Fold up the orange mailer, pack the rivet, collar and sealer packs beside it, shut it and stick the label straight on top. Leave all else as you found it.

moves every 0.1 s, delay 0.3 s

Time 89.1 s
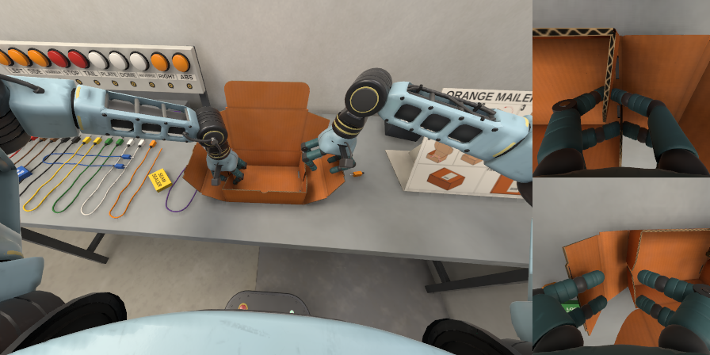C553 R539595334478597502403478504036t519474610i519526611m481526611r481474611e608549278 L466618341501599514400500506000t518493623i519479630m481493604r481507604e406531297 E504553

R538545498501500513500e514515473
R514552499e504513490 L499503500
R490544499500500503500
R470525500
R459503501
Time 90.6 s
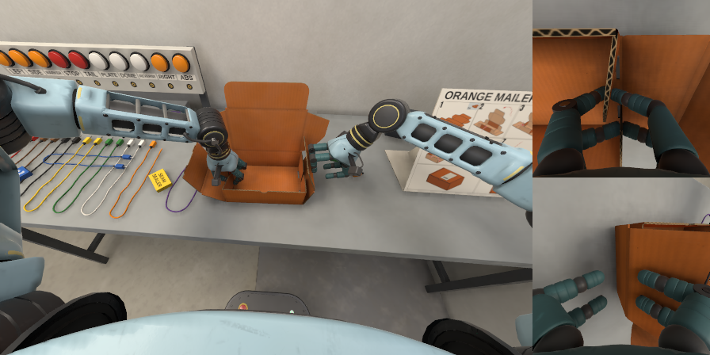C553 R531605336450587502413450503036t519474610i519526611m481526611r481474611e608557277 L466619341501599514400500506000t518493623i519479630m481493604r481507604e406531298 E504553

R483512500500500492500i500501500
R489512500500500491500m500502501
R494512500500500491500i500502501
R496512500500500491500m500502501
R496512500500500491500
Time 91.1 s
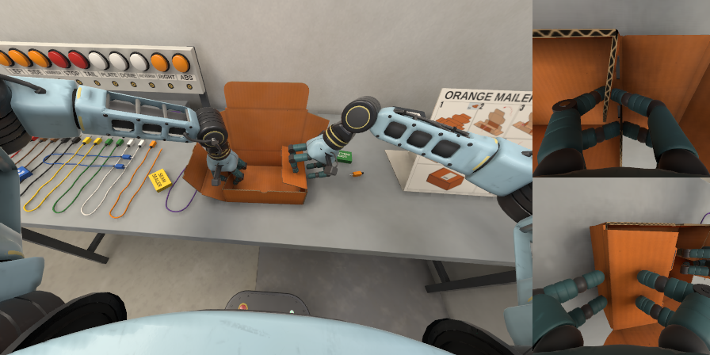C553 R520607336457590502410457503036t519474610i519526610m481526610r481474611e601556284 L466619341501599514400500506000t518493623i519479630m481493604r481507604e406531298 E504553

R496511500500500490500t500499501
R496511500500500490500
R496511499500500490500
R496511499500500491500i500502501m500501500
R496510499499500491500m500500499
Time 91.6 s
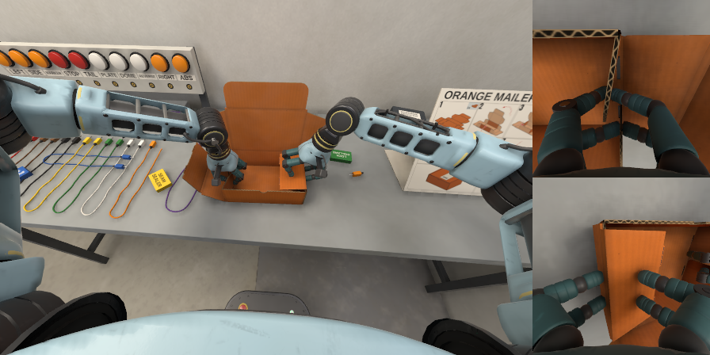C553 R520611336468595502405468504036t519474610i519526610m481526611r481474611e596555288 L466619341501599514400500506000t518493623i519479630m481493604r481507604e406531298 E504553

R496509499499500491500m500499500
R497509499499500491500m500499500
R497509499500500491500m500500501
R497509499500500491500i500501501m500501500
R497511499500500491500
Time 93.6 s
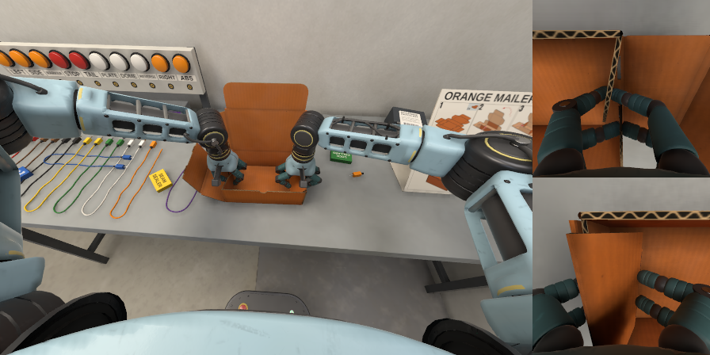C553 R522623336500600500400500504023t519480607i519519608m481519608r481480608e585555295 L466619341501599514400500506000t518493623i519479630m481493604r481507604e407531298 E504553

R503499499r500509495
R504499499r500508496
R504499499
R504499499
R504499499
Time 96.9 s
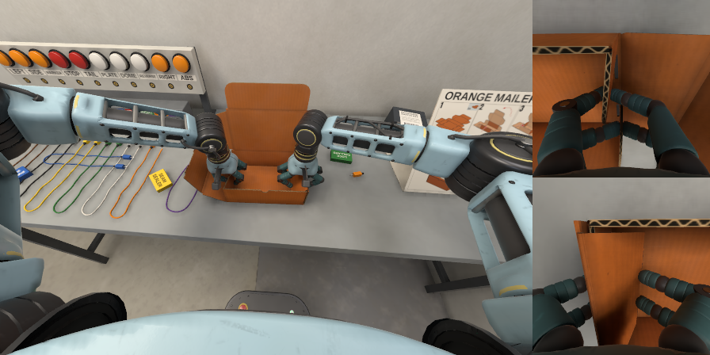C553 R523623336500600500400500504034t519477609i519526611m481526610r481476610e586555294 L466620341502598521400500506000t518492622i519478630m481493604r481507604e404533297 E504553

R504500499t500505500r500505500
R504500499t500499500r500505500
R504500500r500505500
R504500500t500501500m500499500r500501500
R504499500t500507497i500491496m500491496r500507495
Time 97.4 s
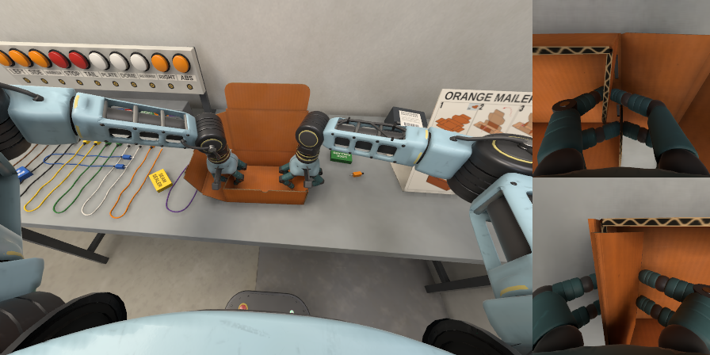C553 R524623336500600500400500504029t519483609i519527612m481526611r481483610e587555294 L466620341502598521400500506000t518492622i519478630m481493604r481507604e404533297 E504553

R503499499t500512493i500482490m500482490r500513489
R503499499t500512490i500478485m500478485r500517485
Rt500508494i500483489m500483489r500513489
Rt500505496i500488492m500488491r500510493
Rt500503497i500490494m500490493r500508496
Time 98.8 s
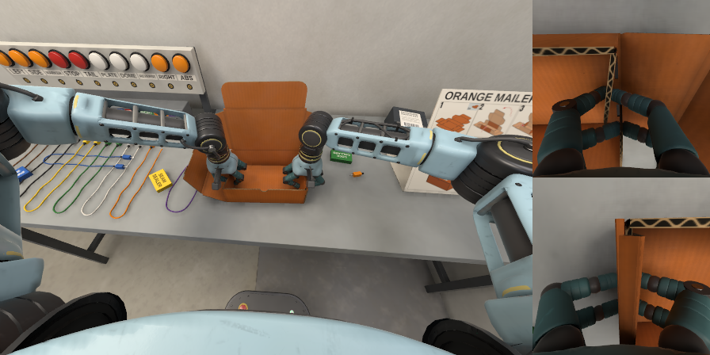C553 R526623336500600500400500504009t519491605i519516608m481516607r481492604e588555293 L466620341502598521400501506000t518492622i519478630m481493604r481507604e404533297 E504553

R501509499t500499501i500500499m500499499r500500502
R501510499500500498500t500499500m500500499r500499502
R501512499500500496500t500499501i500501501m500501500
R502512499499500495500i500502501m500501501
R502512499499500495500t500504500i500499498m500497499r500506498
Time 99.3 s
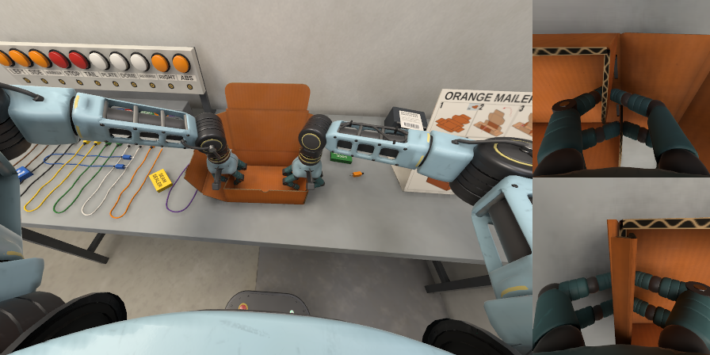C553 R526626336501600501400500504012t519489606i519517608m481517607r481490606e588556294 L466620341502598521400500506000t518492622i519478630m481493604r481507604e404533297 E504553

R501512499t500504500r500506498
hold
Rt500503500i500498499m500497499r500505499
hold
hold
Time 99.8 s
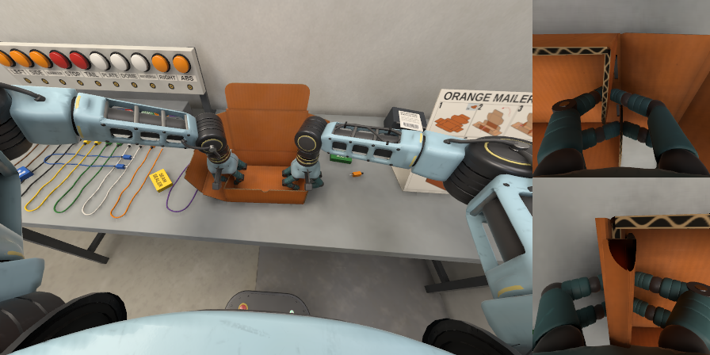C553 R526627337505600500400505504010t519492607i519517607m481517607r481492606e586557295 L466620342502598521400500506000t518492622i519478630m481493605r481507604e404534298 E504553

R500511499500500498500t500503499i500497498m500495498r500506497
R500512499499500497500t500506495i500491494m500490493r500511492
R500512499499500496500t500509493i500487490m500485489r500514488
R500512499499500496500r500514488e493500503
R499512499499500496500i500490492m500488491
R499512499499500496500r500513489
R499513499499500495500
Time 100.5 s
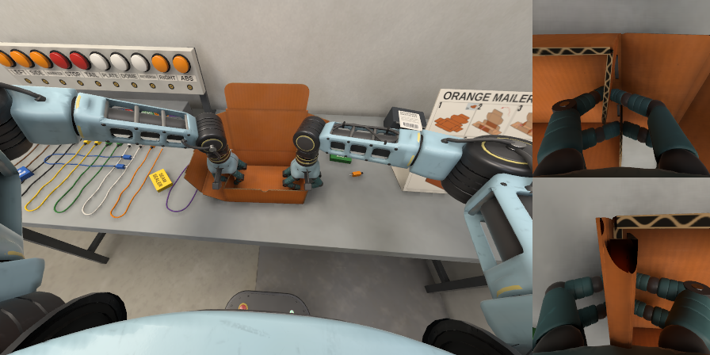C553 R527627337508600500400508504004t519494606i519514605m481514606r481494606e585556296 L466620342502598521400500506000t518492622i519478630m481493605r481507605e404534298 E504553

hold
hold
R499513499499500496500
hold
hold
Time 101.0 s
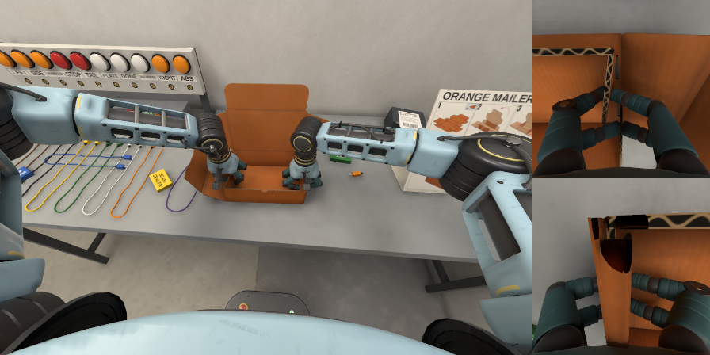C553 R527627337510599500401510504004t519494606i519514605m481514606r481495606e583556297 L466620342501598521400500506000t518492622i519478630m481493605r481507605e404534298 E504553

hold
R501513499 Lt500512504i500493500m500502501r500498501
R503513499 Lt500535508i500509496m500508496r500492496
Lt500525506i500522490m500513490r500487490
L499501501t500512501
L499489501t500500498i500512495
L498474501t500500499i500501501
L494458500497500498500t500524501i500465502m500484505r500516505
L487448499495500495500t500515491i500476485m500474505r500526505
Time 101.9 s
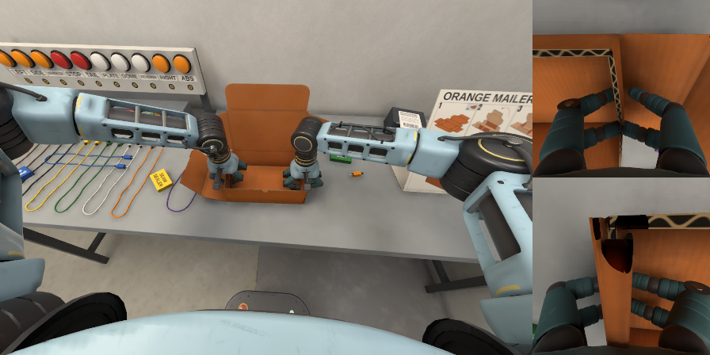C553 R527627337510599500401510504004t519495605i519514605m481514606r481495606e584555296 L466620342501598521400500506005t518517628i519495623m481494605r481507605e405533298 E504553

L476450497490500491500t500504483i500482482m500472504r500528504
L467458497486500487500t500496484i500498486m500487501r500512501
L458469497485500483500t500497491i500501495m500499500r500501500
L451479498486500480500m500500499r500500499
L442493499490501478500i500499501r500500499
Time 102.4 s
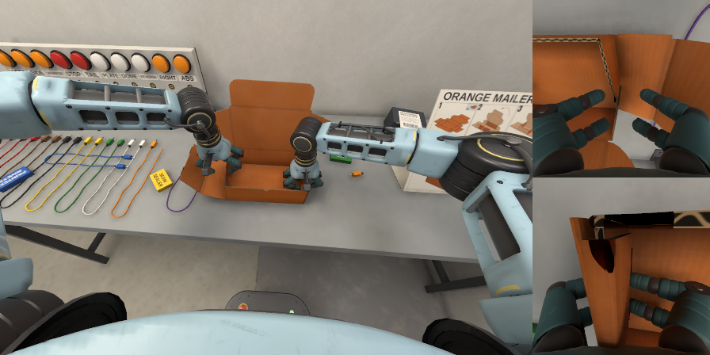C553 R528627337512599500401512504004t519495606i519514604m481514605r481495606e583555297 L461603341507599514400507505039t519527616i519472612m481473611r481527611e395531290 E504553

L437506501494501477500r500500501
L437520502497500478500r500500501
L443533502498500480500
L462547502499500486500
L485554501
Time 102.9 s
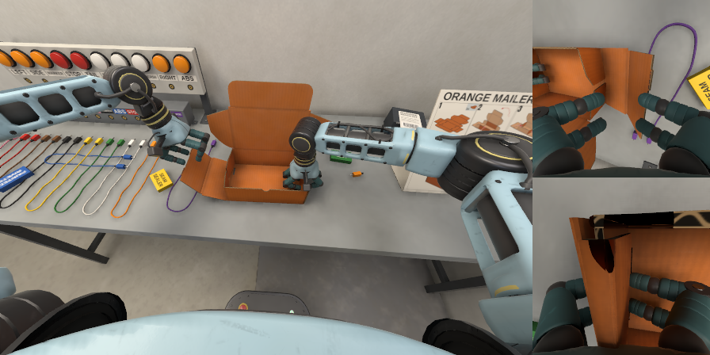C553 R528627337513599500401513504004t519495606i519514604m481514605r481495606e583555297 L438598340539592499408539504036t518526610i519474611m481474610r481526611e379542275 E504553

L513542500e504506508
L534523499e507499513
L543501499e509493515
L545486499
L544479499
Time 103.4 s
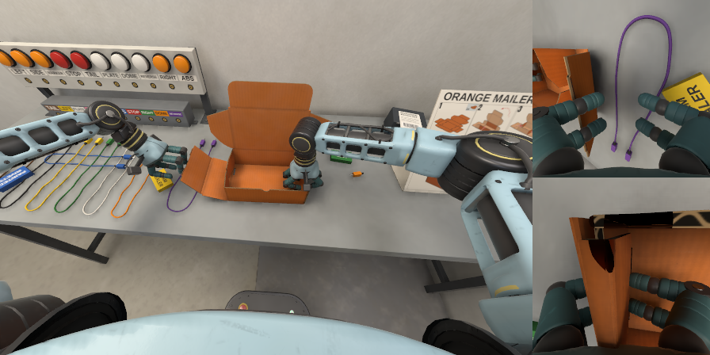C553 R528627337513599500401513504004t519494606i519514604m481514605r481495606e584555297 L432614340550586498414550503036t519526610i519474611m481474610r481526611e378547273 E504553

L543477499
L543479499
L542483499
L541487499
L540492499
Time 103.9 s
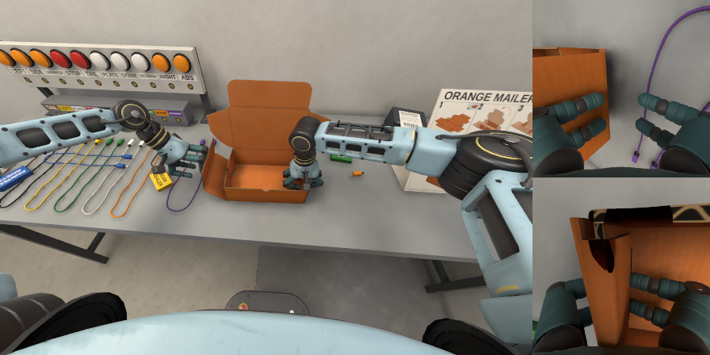C553 R528626337513599500401513504004t519494606i519514604m481514605r481495606e583555297 L449608340550587498413550503036t519526610i519474611m481474610r481526611e382543279 E504553

L536500499500500502500
L532507500500500504500
L524511500500500506500
L516513500500499507500
L510513500501499509500m500499501
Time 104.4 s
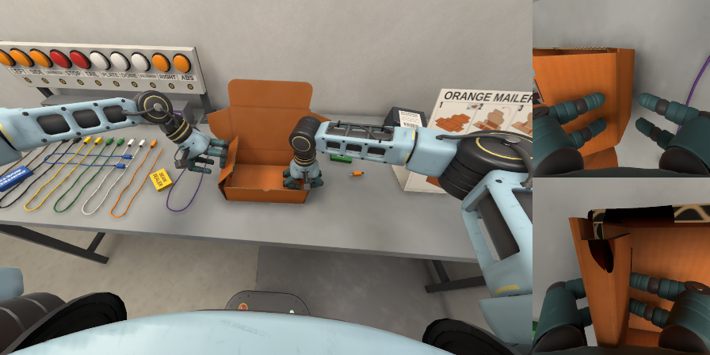C553 R528626337513599500401513504004t519494606i519514604m481514605r481495606e583555297 L466605339548588498412548503036t519526610i519474610m481474610r481526611e388540287 E504553

L506513500501500509500i500498501
L505512501501500510500
L504511501500500510500m500499501
L503511501500500510500i500498502e516489510
L502511501500500510500m500499501e516491510
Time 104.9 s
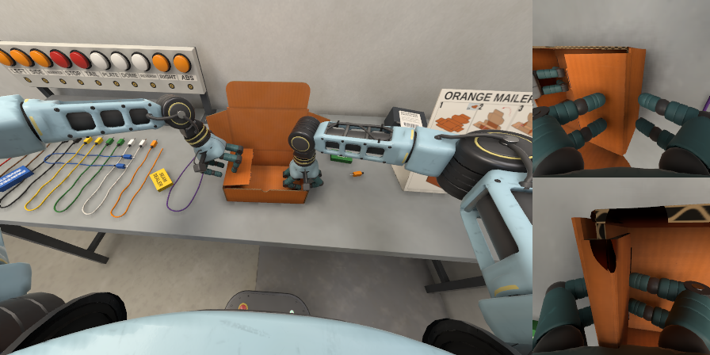C553 R528626337514599500401514504004t519494606i519514604m481514605r481495606e583555297 L470610339538593499408538503035t519526610i519474610m481474610r481526611e394538292 E504553

L502510501500500510500i500498501
L502509501500500510500
L502508501500500510500m500499501
L502508501501500510500
L502508500501500510500
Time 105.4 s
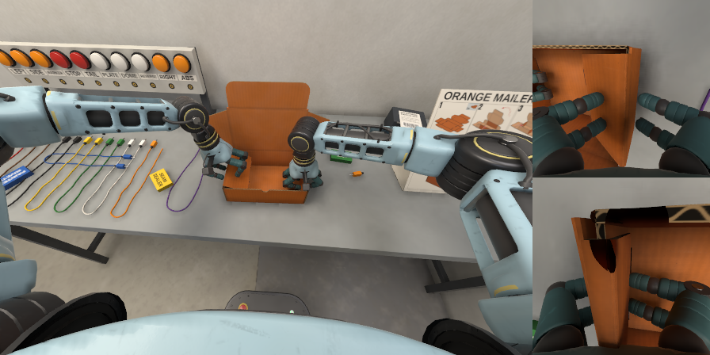C553 R528627337514599500401514504004t519494606i519514604m481514605r481495606e583555297 L470614339525597499403525503037t518526610i519473611m481474611r481526611e400534295 E504553

L502508500501500509500
L501508501500500509500i500499500
L500509501500500509500
L500512501500500509500
L500514500500500508500i500499500
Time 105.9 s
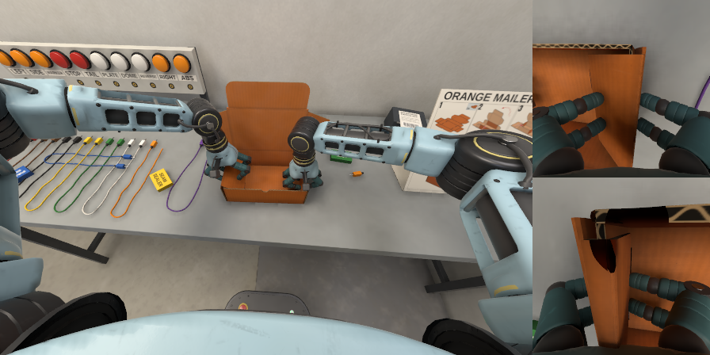C553 R528627337514599500401514504004t519494606i519514604m481514605r481495606e583555297 L470616339514599500401514503037t518526610i519473611m481473611r481526611e406532299 E504553

L500515500500500507500
L499515500500500506500
L499511501
L500507500
hold
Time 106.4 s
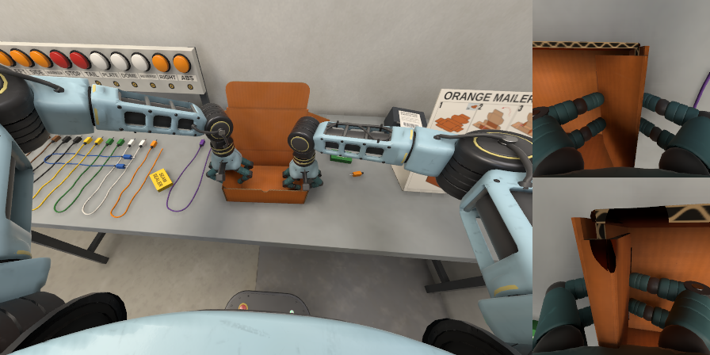C553 R528627337514599500401514504004t519494606i519514604m481514605r481495606e583555297 L469622339502600500400502503036t519526610i519473611m481473611r481526611e412533301 E504553

Li500499500
Lm500501499
hold
L501501501t500496499i500499500m500500501r500498498
Li500500501m500500501
L501501501i500500501r500498498
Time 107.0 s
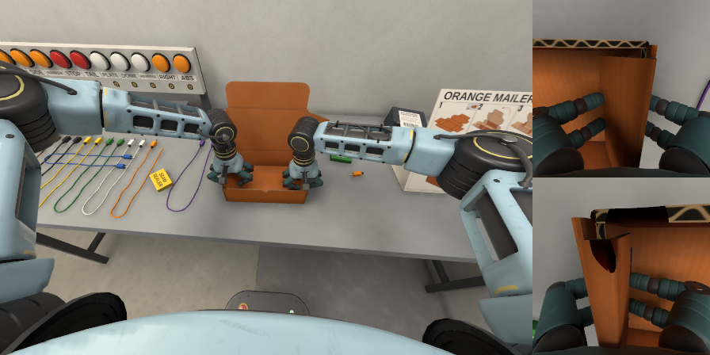C553 R528627337514599500401514504004t519494606i519514604m481514605r481495606e583555297 L469623339500600500400500503036t518526610i519474611m481474611r481526611e413533302 E504553

L500501501t500494499i500500501r500497499
L499501501i500500499r500495500
L498501501t500495500i500500499r500495500
L497501501t500501500r500495500
L497501501r500495500
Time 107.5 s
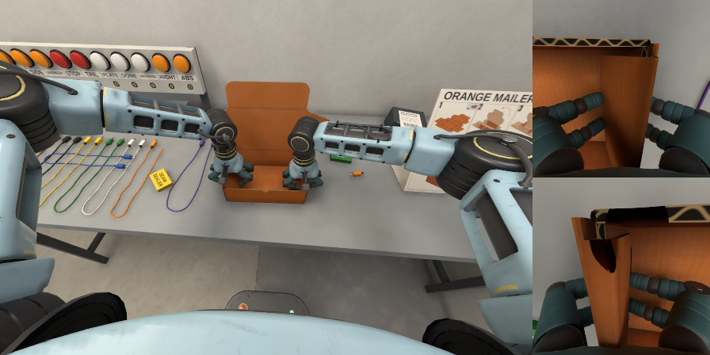C553 R528627337514599500401514504004t519494606i519514604m481514605r481495606e583555297 L469623339500600500400500503029t518519609i519473611m481473612r481521609e413533302 E504553

L496501501r500495500
L496501501i500501500m500500499r500495500
L496501501i500501500m500501500r500495500
Lt500497498i500505498m500505498r500497498
L497500501t500492495i500514493m500514493r500491492
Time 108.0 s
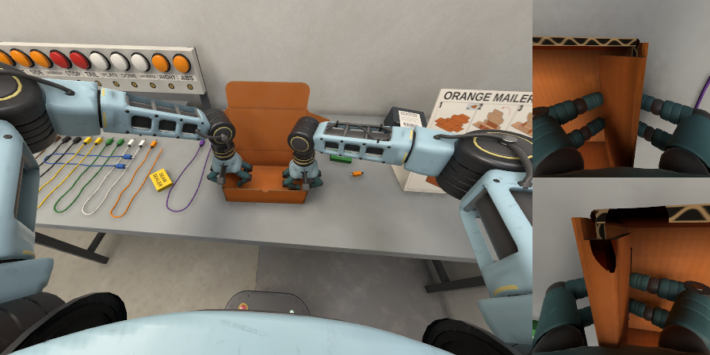C553 R527627337514599500401514504004t519494606i519514604m481514605r481495606e582555297 L468623339500600500400500503031t518520609i519473611m481472612r481515609e412533302 E504553

Lt500488492i500522487m500522487r500485487
Lt500490493i500522486m500523486r500485487
Lm500518489r500488491
Lt500497496i500513491m500513491r500491495
Li500510492m500511492r500492497
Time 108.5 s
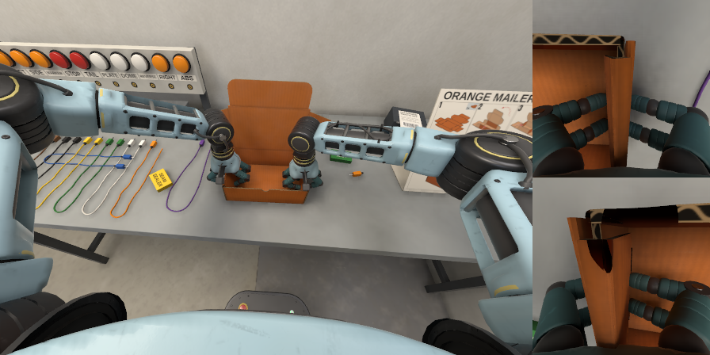C553 R527627337513599500401513504004t519494606i519514604m481514605r481495606e583555297 L467623339500600500400500503012t518511605i519482608m481482609r481508602e411533301 E504553

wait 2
L505499500t500499498i500505496m500505496r500496499
L509498500t500499500i500501500m500500499r500500499
L510498500t500502500i500498500m500498500r500502500
Lt500504500i500496500m500496500r500503500
Lt500511501i500491501m500491501r500509502
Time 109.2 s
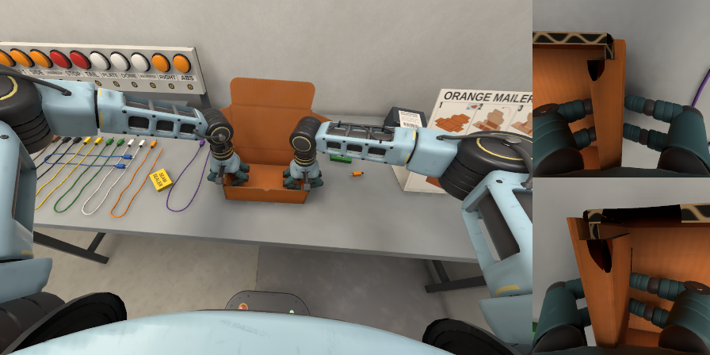C553 R528627337512599500401512504004t519494606i519514604m481514605r481495606e584555297 L467623339500600500400500503010t519510605i519484608m481483609r481509602e412533301 E504553

Lt500514503i500489503m500490503r500513506
Lt500514503i500490503m500490503r500514507
Lt500506502i500492502m500493502r500512506
Lt500501501i500494501m500495501r500504502
Li500495501r500501501
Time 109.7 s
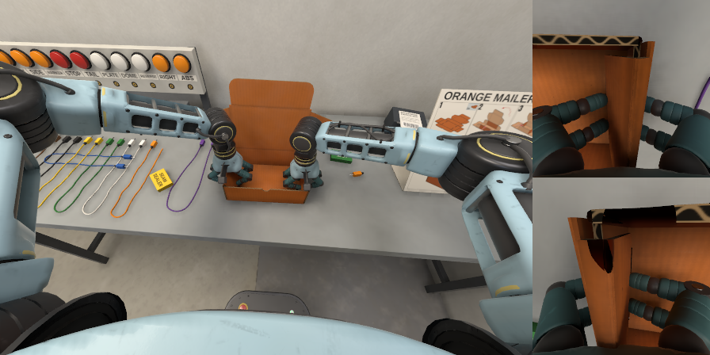C553 R527627337512599500401512504004t519494606i519514604m481514605r481495606e583555297 L469623339500600500400500503033t519524608i519474610m481474611r481521607e412533302 E504553

L501501501t500496499i500501498m500499500r500497498
L502502502500501500500t500496499i500502498r500496499
L502503503500502500500t500496500i500500499m500500499
Lt500495500i500499501m500501500r500496500
L499502502t500499500r500495500
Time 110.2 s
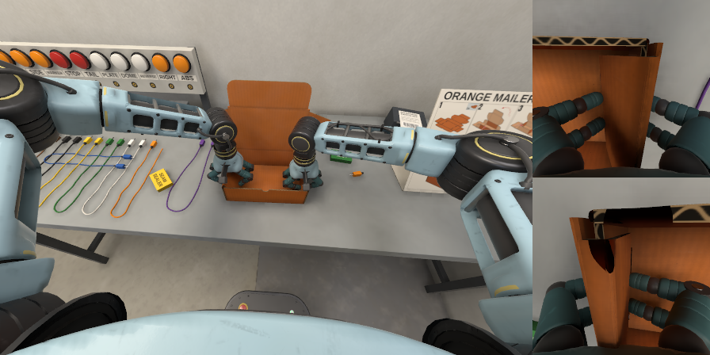C553 R528627337513599500401513504004t519494606i519514604m481514605r481495606e583555297 L469623339500600500400500504033t519523609i519473611m481472612r481524610e413533302 E504553

L498501501t500501500r500495500
L498501501t500497498i500505498m500504498r500497498
L497500501t500492495i500514493m500514493r500490493
L497500501t500487491i500521487m500521487r500484487
L497500501t500489492i500519487m500519488r500484487
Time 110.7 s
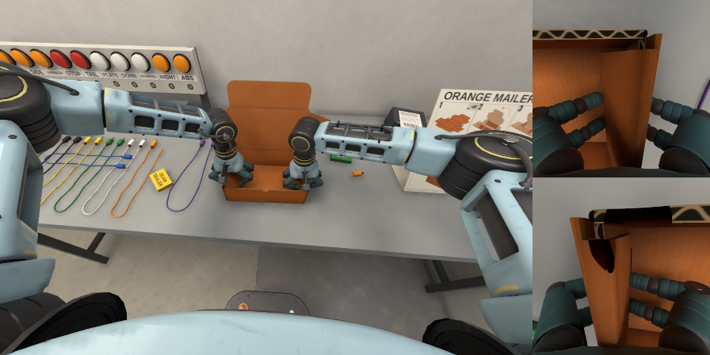C553 R528627337514599500401514504004t519494606i519514604m481514605r481495606e583555297 L469623340500600500400500505031t519521609i519473611m481473612r481519609e413534302 E504553

L498500501t500489494m500512491r500485491
Lt500489494i500510493m500509493r500486493
Lm500508494
Lt500493495r500489494
L503500500t500495496r500491495
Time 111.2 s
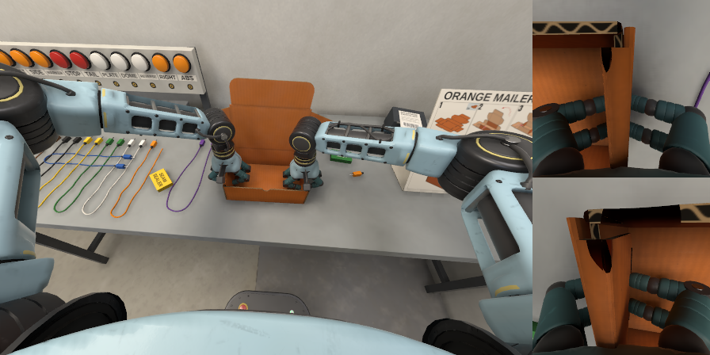C553 R528627337513599500401513504004t519494606i519514604m481514605r481495606e583555297 L467623340500600500400500505007t519510605i519486606m481487606r481510604e412534302 E504553

Lr500492496
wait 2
L502503500t500496497i500508494m500506495r500493497
L502506500t500498499i500505497m500503497r500496499
L502509500t500499499i500503498m500501498r500498500
L502510500t500500501i500501499m500500499r500499501
